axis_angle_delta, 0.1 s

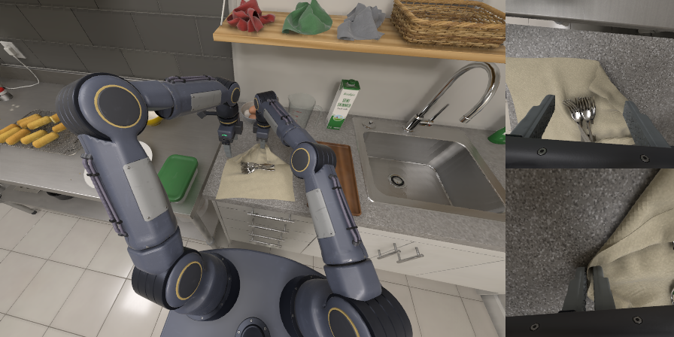R 632 85 18, 0 0 -100, -100 0 0, 8. L 510 190 118, 0 0 -100, 100 1 0, 82. Base. Head 11 54. Camera 46 16 636, 58 12 -81, 20 -98 0

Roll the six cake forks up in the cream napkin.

right position: 0.0 0.1 -0.1; rotation: -0.62 0.78 -0.01 0.1; gripper: 1.7
left position: 0.0 0.0 0.0
base: 0.0 0.0 0.0
